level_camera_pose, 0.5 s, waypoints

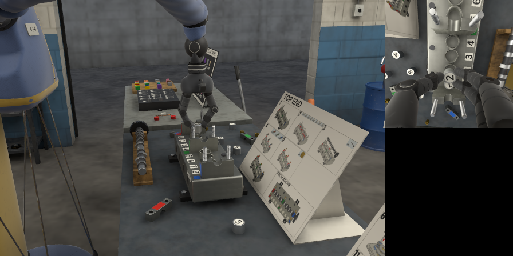R 13 366 1158, 1 100 0, -99 1 -17, 19, tips 0 -22 176, 15 20 178, -15 19 178. Base. Camera 513, -1 31 95, 100 2 0
R503591539501600500401501483019t500500500i500500500m500500500 B500500500

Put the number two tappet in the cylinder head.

R503594539501600500401501483005t500510497i500491497m500493498
